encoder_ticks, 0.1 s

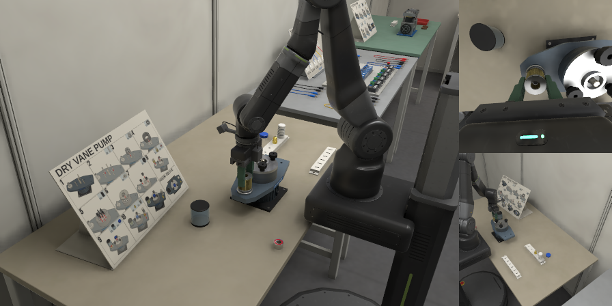R joints -40 31 118 0 31 40, 348 159 122, 0 0 -100, 0 -100 0, 40. Torso joints 525. Base. Camera -133 1116 799, 43 -76 -48, -87 -50 1
1590,2400,3388,2048,2404,2507,40,525,0,0,2048

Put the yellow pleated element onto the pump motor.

1589,2409,3388,2048,2395,2507,30,525,0,0,2048
